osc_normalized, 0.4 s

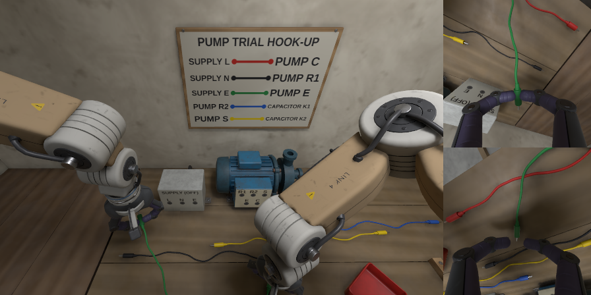R 266 -125 822, 13 -7 -99, 46 89 0, 20, tips 0 -18 130, 0 18 130. L 360 198 931, 13 7 -99, -48 88 0, 5, tips 0 12 130, 0 -10 130. Base. Head 0 40. Camera 103 0 1393, 76 0 -65, 0 -100 0

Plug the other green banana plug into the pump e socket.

[-0.001, 0.010, -0.193, -0.001, 0.004, 0.035, 0.69, 0.000, 0.000, 0.000, 0.000, 0.000, 0.000, 0.000, 0.000, 0.000, 0.000, 0.000, 0.000, 1.00, 0.000, 0.000, 0.000, 0.000, 0.000, 0.000, 0.000, 0.000, 0.000, 0.000, 0.000]
